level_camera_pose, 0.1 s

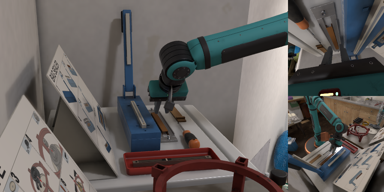R 65 349 949, -12 82 56, -98 -1 -20, 24. Camera 429, 1 31 95, 100 -2 0
R516587487488582556402499480024

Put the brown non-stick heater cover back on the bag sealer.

R518592487488583555402499480024
